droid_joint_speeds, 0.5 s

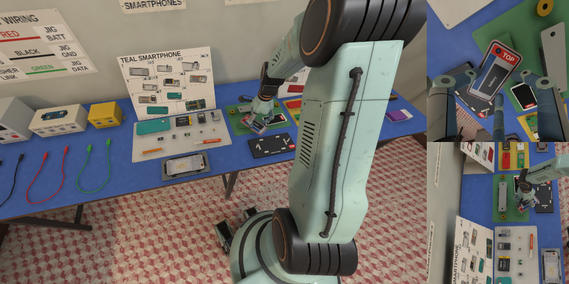R joints 25 25 108 6 38 38, 411 -197 897, 1 0 -100, 39 -92 1, 57, tips 0 -41 147, 27 19 145, -28 20 145. Torso joints 256. Camera 37 183 1490, 49 -21 -85, -39 -92 0

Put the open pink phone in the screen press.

[0.16, -0.15, 0.30, 0.07, -0.15, 1.72, 0.71, 0.000, 0.000, 0.000, 0.000, 0.000, 0.000, 0.000, 0.000, 0.000, 0.000]
